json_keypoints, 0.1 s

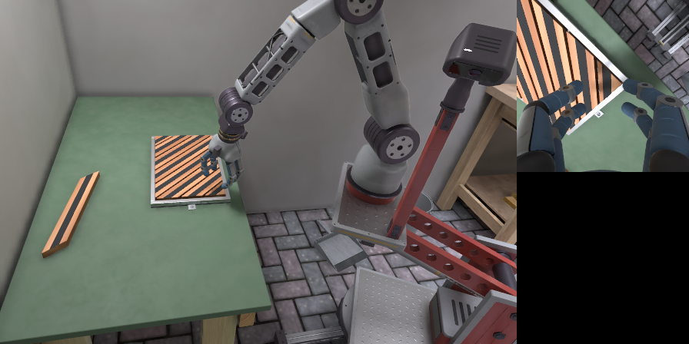R 754 179 85, 15 -6 -99, -94 29 -16, 52, tips 19 -33 147, 18 35 146, -18 35 147, -18 -33 147. Base. Camera 456 1019 767, 17 -79 -59, -95 -29 11
{"arm": {"points": [735.3, 185.8, 203.4, 787.7, 168.3, 90.9, 719.4, 189.0, 79.1], "thumb": [18.6, -33.5, 146.9], "index": [18.4, 34.9, 146.5], "middle": [-18.4, 35.1, 146.6], "ring": [-18.4, -33.3, 147.0]}, "base": [0.0, 0.0, 0.000]}

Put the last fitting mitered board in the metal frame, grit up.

{"arm": {"points": [746.0, 181.8, 240.3, 795.4, 165.6, 123.4, 711.0, 191.2, 117.6], "thumb": [18.6, -42.6, 147.0], "index": [18.4, 42.7, 146.5], "middle": [-18.4, 43.0, 146.6], "ring": [-18.4, -42.4, 147.0]}}
